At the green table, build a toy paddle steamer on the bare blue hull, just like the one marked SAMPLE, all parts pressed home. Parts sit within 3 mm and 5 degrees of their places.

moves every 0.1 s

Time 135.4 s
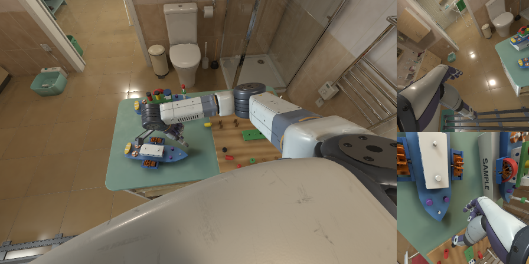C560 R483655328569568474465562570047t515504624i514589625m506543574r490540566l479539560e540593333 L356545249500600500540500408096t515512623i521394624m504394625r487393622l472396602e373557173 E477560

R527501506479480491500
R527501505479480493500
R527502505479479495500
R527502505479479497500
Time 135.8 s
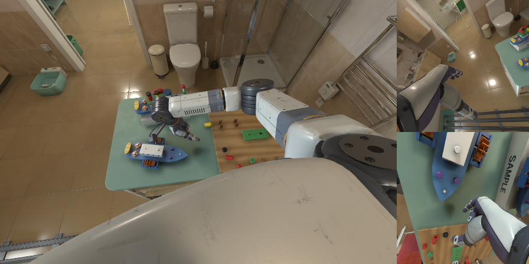C560 R493655330580555476458580543047t515504624i514589625m506543574r490540566l479539560e546591335 L356545249500600500540500408096t515512623i521394624m504394625r487393622l472396602e373557173 E477560

R527501505478479497500
R527501504478479499500
R527500504478479501500
R528500504478479503500
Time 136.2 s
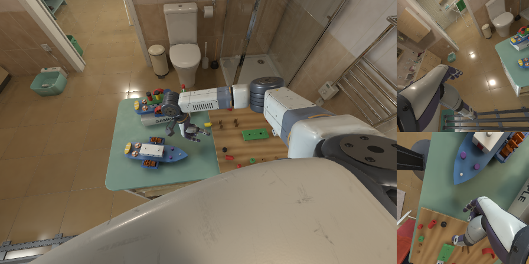C560 R505655332587548486452588501047t515504624i514589625m507543574r490540566l479539560e552590336 L356545249500600500540500408096t515512623i521394624m504394625r487393622l472396602e374557173 E477560

R528500504478479504500
R528500504479479505500
R528499504479479507500
R529499505479479508500
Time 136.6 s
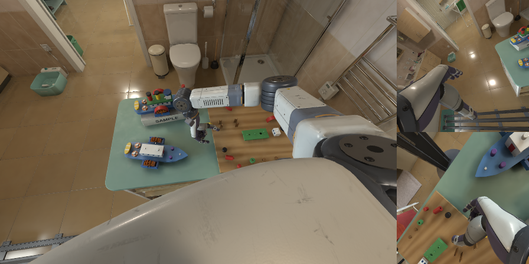C560 R516655334585552497451578462047t515504624i514589625m507543574r490540566l479539560e561588336 L356545249500600500540500408096t515512623i521394624m504394625r487393622l472396602e374557173 E477560

R530499505480480510500
R531499505481480511500
R531498505481480512500
R532498505482479514500e529489496
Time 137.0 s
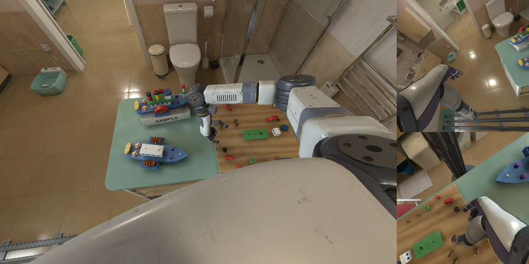C560 R527655337576564504455557432047t515504624i514589625m507543574r490540566l479539560e572586334 L356545249500600500540500408096t515512623i521394624m504394625r487393622l472396602e373557173 E477560

R532498505483480515500
R533498506484480516500
R534499506484480517500
R535499506486480518500
